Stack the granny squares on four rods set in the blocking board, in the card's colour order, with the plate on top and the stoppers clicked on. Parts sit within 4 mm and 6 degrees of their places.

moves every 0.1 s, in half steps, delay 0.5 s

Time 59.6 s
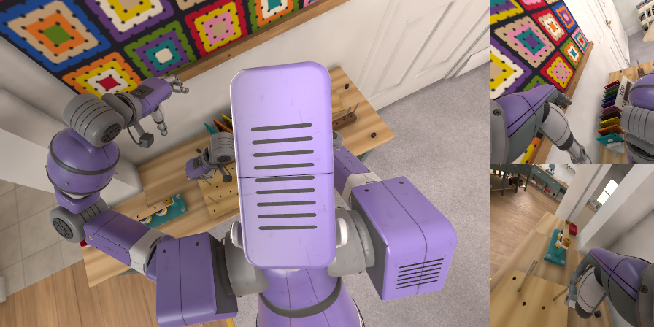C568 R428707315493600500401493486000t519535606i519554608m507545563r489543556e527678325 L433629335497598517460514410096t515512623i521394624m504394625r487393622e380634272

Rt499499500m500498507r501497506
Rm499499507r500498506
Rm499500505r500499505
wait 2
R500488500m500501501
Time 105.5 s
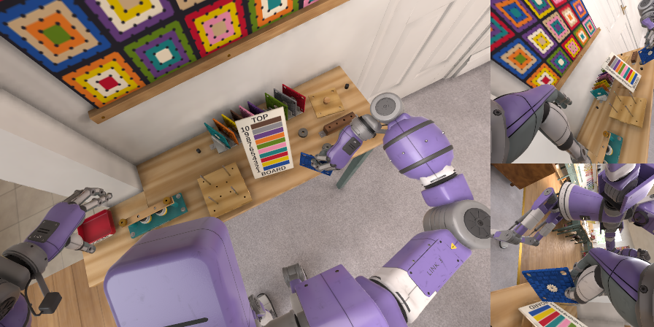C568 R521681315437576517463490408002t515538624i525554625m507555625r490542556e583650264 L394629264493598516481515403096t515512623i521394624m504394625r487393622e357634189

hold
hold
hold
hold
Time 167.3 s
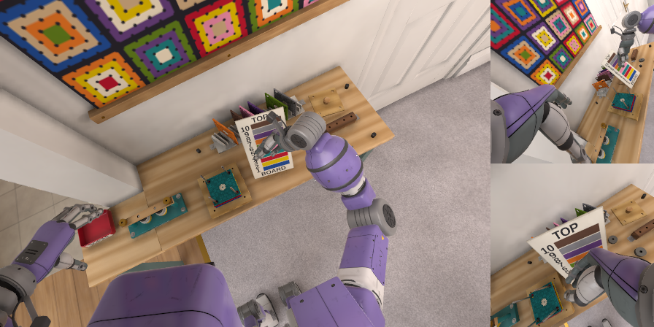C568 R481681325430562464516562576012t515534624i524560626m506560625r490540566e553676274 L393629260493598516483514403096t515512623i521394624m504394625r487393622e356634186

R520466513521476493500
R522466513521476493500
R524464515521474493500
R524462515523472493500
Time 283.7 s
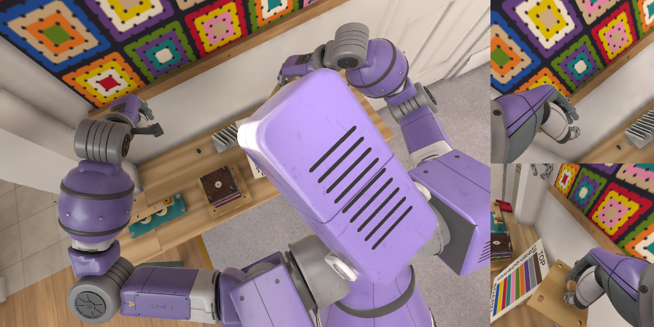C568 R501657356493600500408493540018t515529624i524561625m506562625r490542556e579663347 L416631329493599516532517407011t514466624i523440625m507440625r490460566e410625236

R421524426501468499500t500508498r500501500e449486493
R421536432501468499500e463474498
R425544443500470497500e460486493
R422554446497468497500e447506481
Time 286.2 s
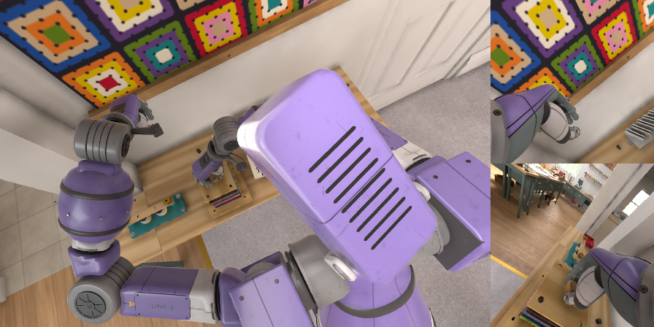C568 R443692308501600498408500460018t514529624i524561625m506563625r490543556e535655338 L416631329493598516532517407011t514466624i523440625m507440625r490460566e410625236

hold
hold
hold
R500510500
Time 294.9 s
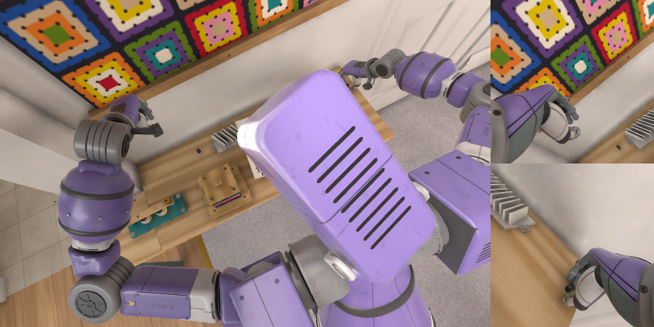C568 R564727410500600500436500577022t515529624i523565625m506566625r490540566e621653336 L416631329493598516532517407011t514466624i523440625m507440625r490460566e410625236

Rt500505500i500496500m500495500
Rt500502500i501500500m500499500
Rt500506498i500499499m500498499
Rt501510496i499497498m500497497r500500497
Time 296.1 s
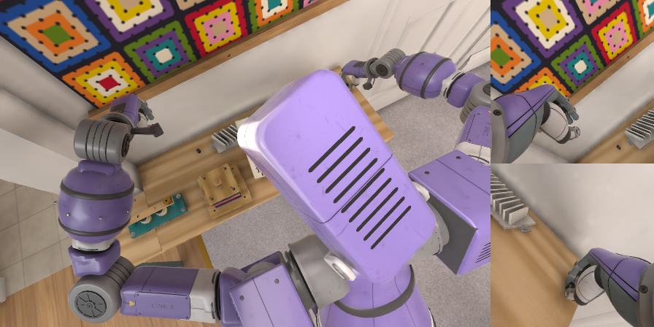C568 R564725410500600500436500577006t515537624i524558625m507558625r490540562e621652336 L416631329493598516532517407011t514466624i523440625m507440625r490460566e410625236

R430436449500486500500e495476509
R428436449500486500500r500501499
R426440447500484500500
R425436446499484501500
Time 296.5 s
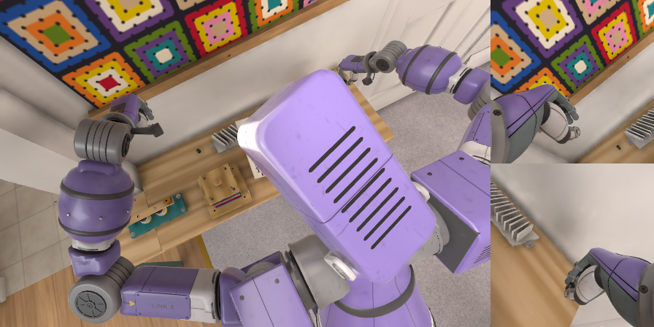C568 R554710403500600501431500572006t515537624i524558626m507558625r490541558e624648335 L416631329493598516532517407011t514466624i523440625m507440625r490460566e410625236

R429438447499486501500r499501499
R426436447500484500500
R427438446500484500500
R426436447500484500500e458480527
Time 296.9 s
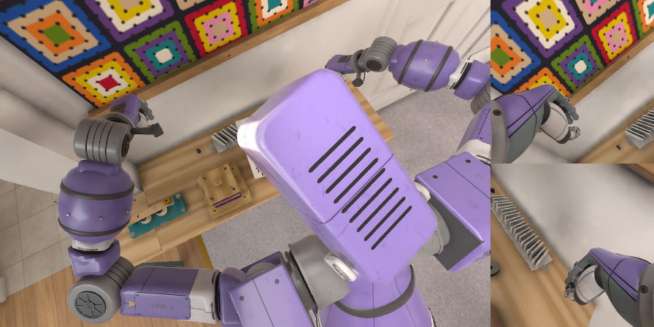C568 R541698393500600501424499565006t515537624i524557626m507558625r490542557e622644337 L416631329493598516532517407011t514466624i523440625m507440625r490460566e410625236

R428438449499486499500e451474528
R426438447499486499500e446474529
R427440446499486501500e443476526
R427440446500484503500
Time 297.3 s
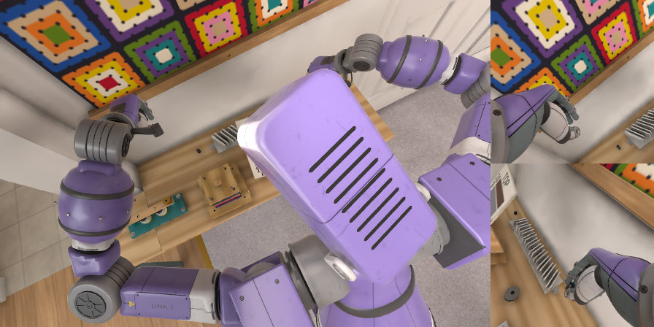C568 R525684382500600501417499556006t515537624i524557626m507558625r489543556e615641341 L416631329493598516532517407011t514466624i523440625m507440625r490460566e410625236

R436448451500486500500
R451462462500490500500
R461472469500492500500
R464478469499492501500
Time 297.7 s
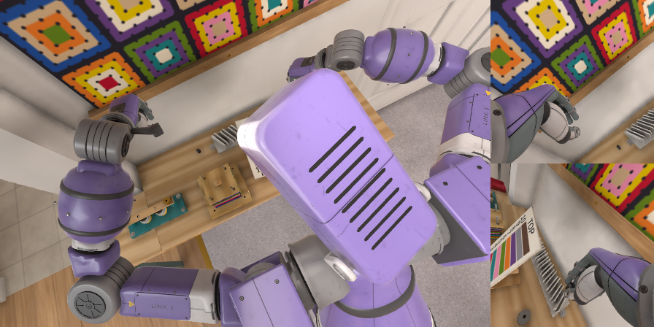C568 R510671371500600501412499547006t515537624i524557626m507558625r489543556e604636347 L416631329493598516532517407011t514466624i523440625m507440625r490460566e410625236

R453480456499492501500t502509497i498494498m499495499r500501500
R439482440501490501500e442480509
R428490427501488501500
R425504425501486501500
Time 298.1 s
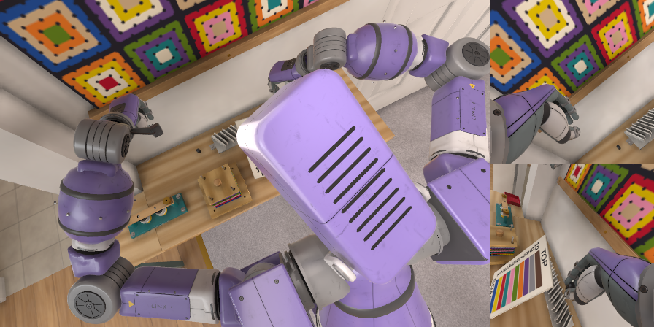C568 R498662362500600501408499540006t515537624i524557626m507558625r489543556e594632351 L416631329493598516532517407011t514466624i523440625m507440625r490460566e410625236

R424518426500486500500
R424528429500486500500
R421540435499486501500e421512494
R420550442499488501500
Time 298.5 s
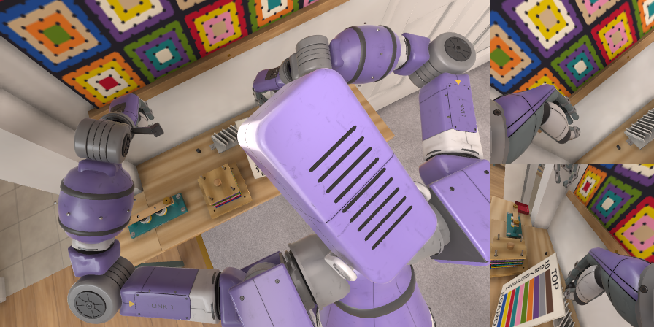C568 R484659348499600501405499532006t516536624i523558626m506557625r489543556e582629352 L416631329493598516532517407011t514466624i523440625m507440625r490460566e410625236

R421556450499488499500
R422560454499488499500
R429564458500488500500
R441566464500490500500
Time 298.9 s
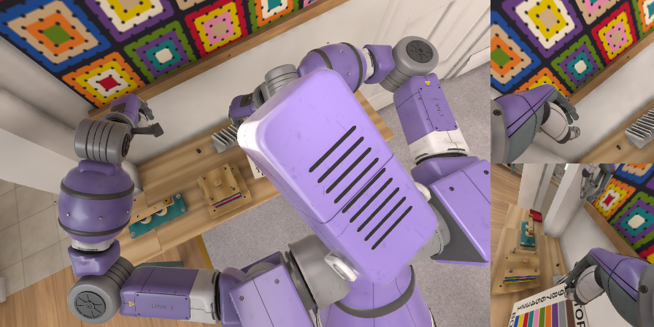C568 R470664335499600501403499523006t516536624i523558626m506557625r489543556e565631352 L416631329493598516532517407011t514466624i523440625m507440625r490460566e410625236

R461558477
R483546492
R496526499
hold
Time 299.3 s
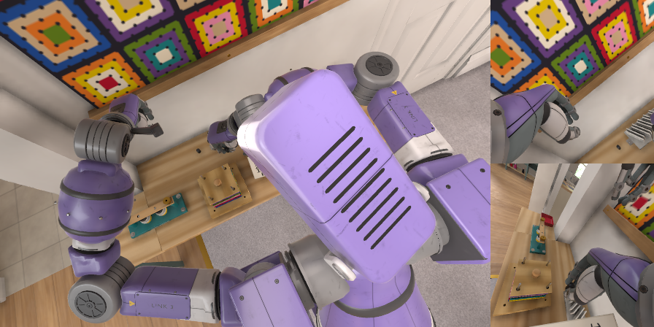C568 R454677325500600500401500514006t516536624i523558626m506557625r489543556e548637348 L416631329493598516532517407011t514466624i523440625m507440625r490460566e410625236

hold
hold
hold
R500516500496500504500e509508503
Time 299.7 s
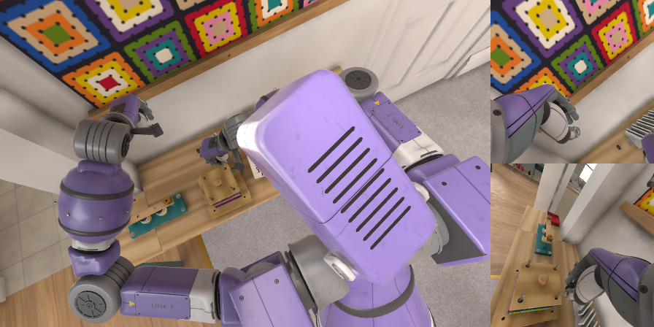C568 R448687322500600500401500512006t516536624i523558626m506557625r489543556e543643345 L416631329493598516532517407011t514466624i523440625m507440625r490460566e410625236

R500530500493500507500
R501532501495500506500
R500524500496500504500
R500518500
R500516500
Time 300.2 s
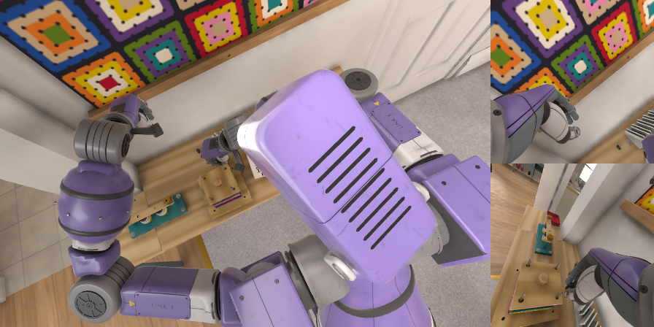C568 R448689321498600498401498512006t516536624i523558626m506557625r489543556e544644345 L416631329493598516532517407011t514466624i523440625m507440625r490460566e410625236

R501514501t500509497i499494497m500497498
R503514503
R503510503
hold
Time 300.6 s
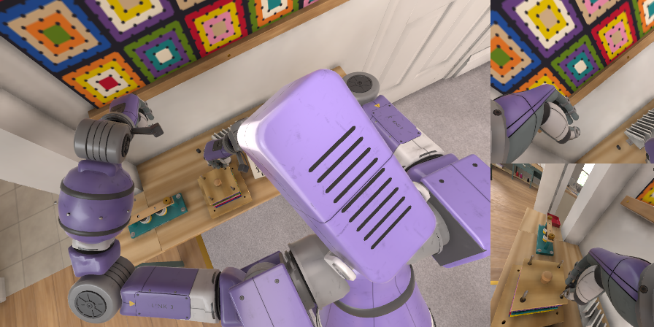C568 R448693321495600496401496512006t516536624i523558626m506557625r489543556e546648346 L416631329493598516532517407011t514466624i523440625m507440625r490460566e410625236

Rt501506498i500496499m501498499
Rt501506499r500499501
Ri499496499
Rm500497499
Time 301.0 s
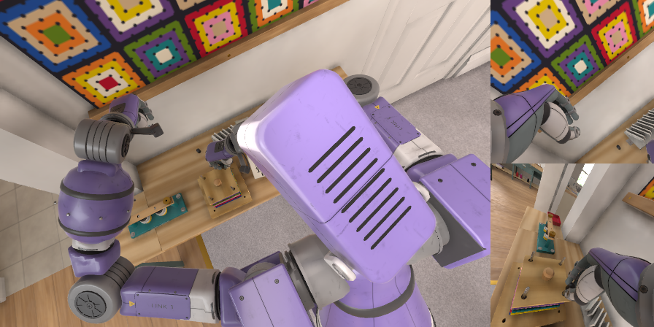C568 R448696322495600496401496512006t515536624i523557625m506558625r489543556e546650345 L416631329493598516532517407011t514466624i523440625m507440625r490460566e410625236

hold
hold
Rt501504499i500498499m500498499
Rt500500499i501500500m500500499
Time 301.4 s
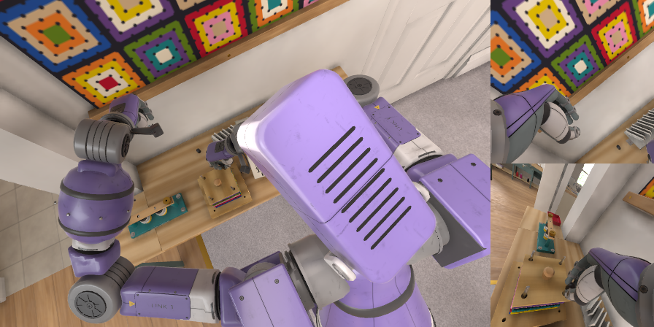C568 R448696322495600496401496512007t514536625i524557625m507558625r489543556e546650345 L416631329493598516532517407011t514466624i523440625m507440625r490460566e410625236

Rt500499500i500501500m500501500
Rt500498500i500502500m500502500
Rt500498500i499502500m500502500
Rt500497500i500503500m500503500
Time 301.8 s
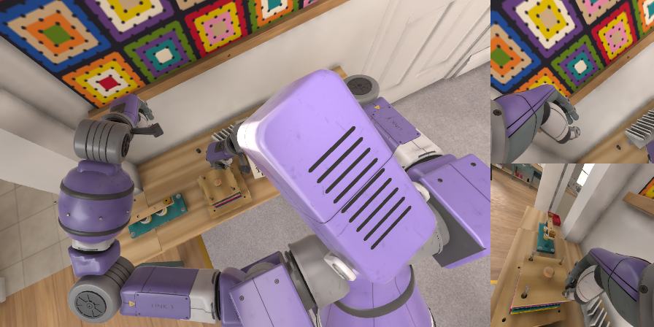C568 R448696322495600496401496512007t515536625i523557625m507558625r489542557e546650345 L416631329493598516532517407011t514466624i523440625m507440625r490460566e410625236

Rt500495500i500506500m500505500r500499503
Ri500504500m500504500r501498506
Rr501498506
Rt501499500r500499505
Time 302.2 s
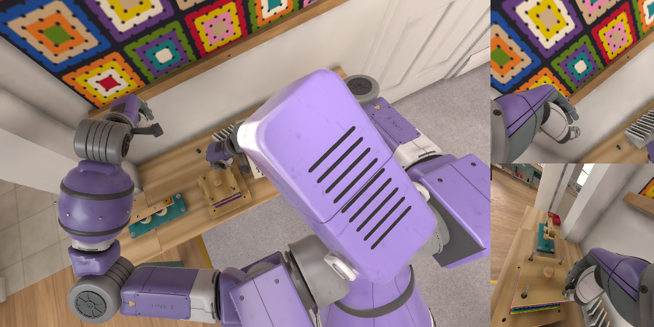C568 R448696322495600496401496512012t514534625i524560625m507560625r489542557e546650345 L416631329493598516532517407011t514466624i523440625m507440625r490460566e410625236

R500494500501500499500r500500504
R497480500503500497500
R496474499504498496500
R496478499505498494500
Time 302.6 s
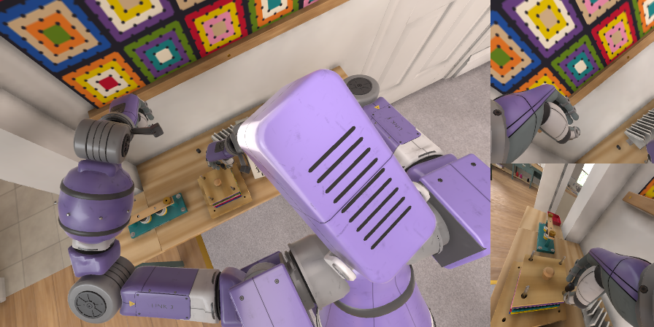C568 R448696322495600496401496512021t514529625i524564625m507565625r490540562e546650345 L416631329493598516532517407011t514466624i523440625m507440625r490460566e410625236

R497488500505500494500
R497494500
hold
hold
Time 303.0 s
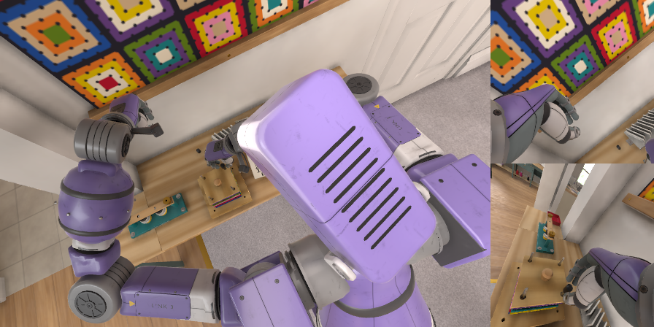C568 R448692322498600498401498511021t515529625i524564625m507565625r490540566e545647345 L416631329493598516532517407011t514466624i523440625m507440625r490460566e410625236

hold
hold
Rt500506500i500496500m499495500
hold
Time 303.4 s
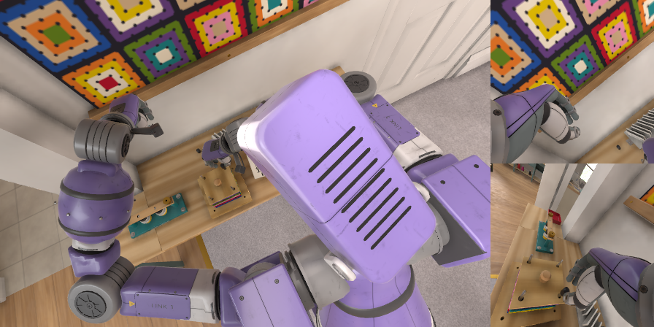C568 R448691322500600500401500511021t515529625i524564625m507565625r490540566e543645345 L416631329493598516532517407011t514466624i523440625m507440625r490460566e410625236

Rt500506500i500496500m500495500
Rt500505500i500496500m500495500
Rt500505500i500496500m500495500
Rt500505500i500496500m500495500
Rt500505500i500495500m500495500
Rt500505500i500495500m500495500
R500502500i500495500m500496500
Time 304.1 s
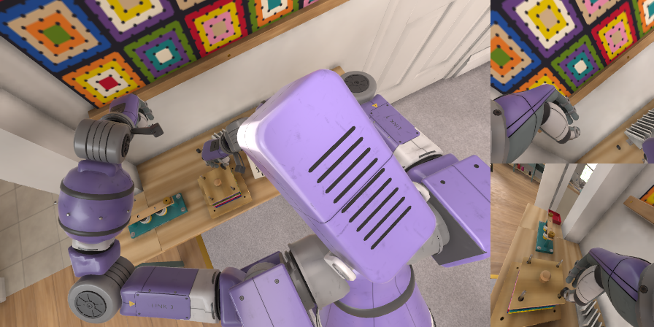C568 R448691322500600500401500511010t515535625i524560625m506560625r490540566e543645345 L416631329493598516532517407011t514466624i523440625m507440625r490460566e410625236

R499506501t500504498i500499499m500499499
R499508501t500510497i499497499m500496498r500500498
R500508500t500506498i499498499m500498499r500500497
R500506500r500500497
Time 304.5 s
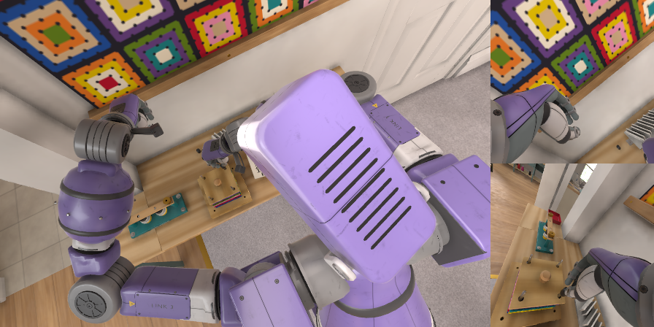C568 R448691322500600500401500511000t515541625i524555625m506553625r490540566e543645345 L416631329493598516532517407011t514466624i523440625m507440625r490460566e410625236

R503508500t500506498i499497499m499497499r500500497
R503510500t500507497m499496498r500501498
R503512500t500507498
R503514500m500496498
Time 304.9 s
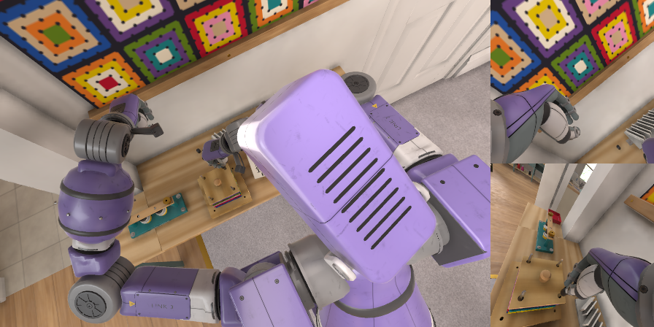C568 R447692322500600500401500512000t515544624i524553625m506552625r490540565e543646345 L416631329493598516532517407011t514466624i523440625m507440625r490460566e410625236

R503518500
R504522501
R504526501
R504530501t500506498
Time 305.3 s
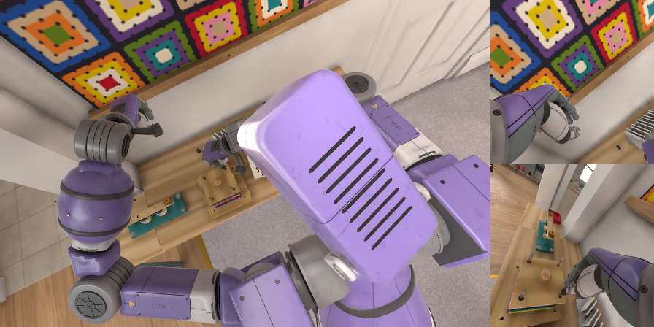C568 R448693322499600500401499511000t515545624i523553626m506552625r490541561e543646345 L416631329493598516532517407011t514466624i523440625m507440625r490460566e410625236

R504534501i499496498r500500499
R506534503
hold
R504534501
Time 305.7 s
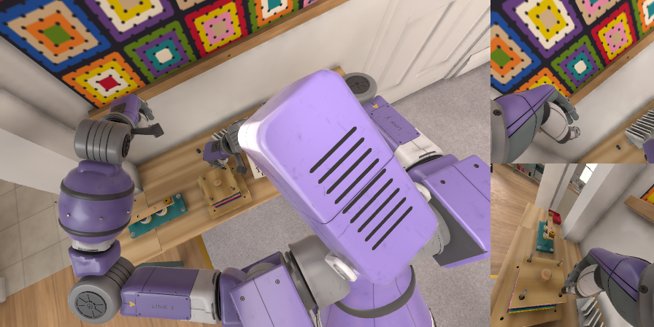C568 R448693322499600500401499511000t516545624i524554626m506551625r490541561e544647345 L417630329493598516532517407011t514466624i523440625m507440625r490460566e410625236

hold
hold
hold
R504536501
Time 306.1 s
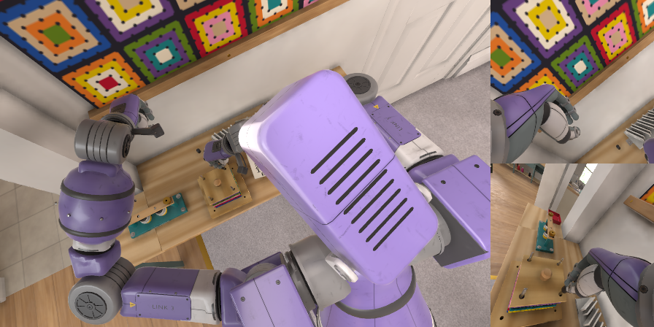C568 R448693322498600500401498511000t516547624i524555626m506552625r490541560e544647345 L417631329493598516532517407011t514466624i523440625m507440625r490460566e410625236

R504538501
R504542501
R506544503
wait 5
R504538501e501506499
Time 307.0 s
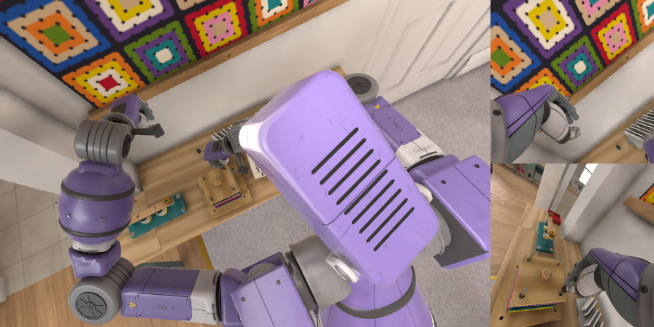C568 R448693322497600500401497511000t516547623i524556626m506552625r490541560e544647345 L417630329493598516532517407011t514466624i523440625m507440625r490460566e410625236

R504530501
R503524500
R501518499
R501512499
R501506499t500505498i499493498
R500500500t500506497m500496498
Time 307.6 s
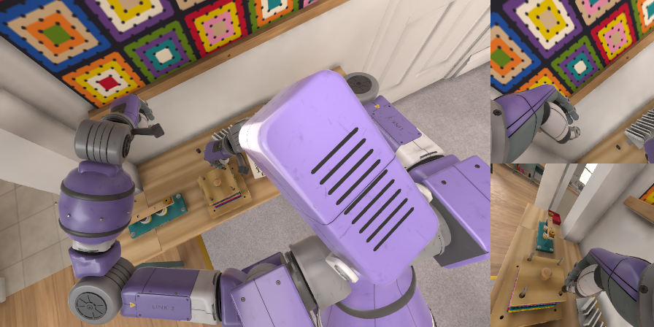C568 R448693322498600500401498511000t516547623i524556626m506552625r490541560e544646345 L417630329493598516532518407011t514466624i523440625m507440625r490460566e410625236

R499496499t500508497m500495498r500500499
R499488499i498494498r500501498
R500480500t501511496i498494498m499494498
R500476500t501512495i498493497m499494497r500501498
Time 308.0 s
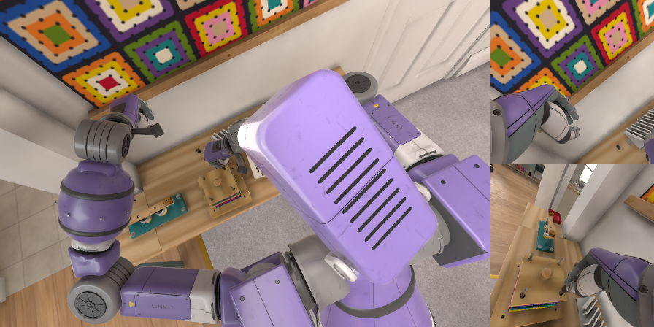C568 R448693322499600500401499511000t516547624i524555626m506552625r490541560e544646345 L416631329493598516532517407011t514466624i523440625m507440625r490460566e410625236

R500478500t501513495r500501498
R500486500m500494497
Rt501512495r500500499
Rr500500499
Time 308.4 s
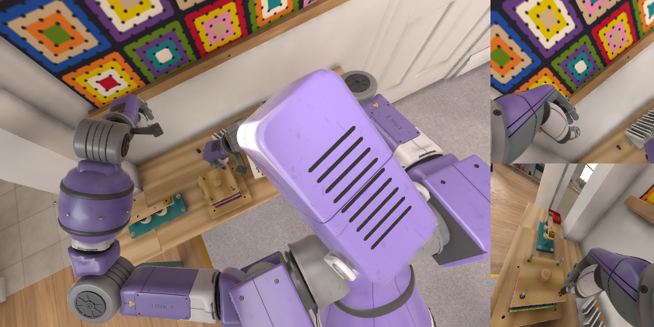C568 R448690322500600500401500512000t516546624i524553625m506551625r490542558e543644345 L416630329493598516532517407011t514466624i523440625m507440625r490460566e410625236

Rt500504498i499497499m500498499r500501498
Rt500502499i499498499m500499499r499500500
Rt500502499i500499500r500499502
R501500499t500502499m500500499r500498503
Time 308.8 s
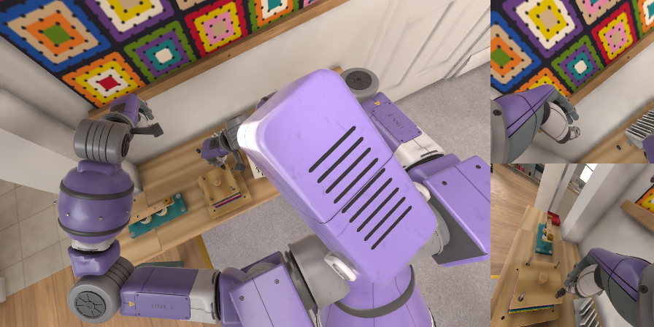C568 R448687322500600500401500511000t516546624i524553625m506550625r490543556e543643345 L416630329493598516532517407011t514466624i523440625m507440625r490460566e410625236

R506490500t500497499i500502500m500504500r500498504
R514480502t500487500i500509500m500512501r500499505
R531480505499502499500t500481501i501514501m500516501r500499506
R551486507497504500500i500513500m500513501r500499506
R575496510497504500500t499491501i499507500m500507500e570496525
R594502514497504500500t499497500
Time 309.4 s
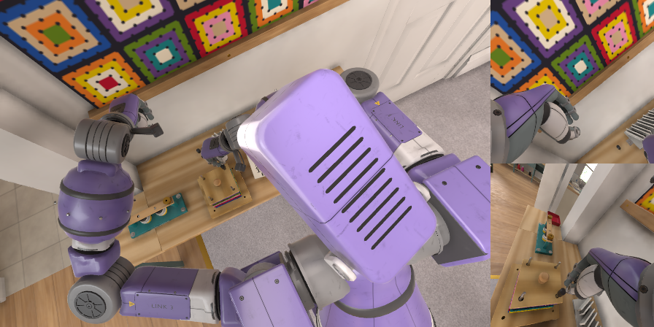C568 R449687322500600500401500511000t516544624i524554626m506552625r490542558e544642346 L416631329493598516532517407011t514466624i523440625m507440625r490460566e410625236

R604506518497506500500
R604510518496506499500
R607514518496506499500
R604514518496506499500e610502496
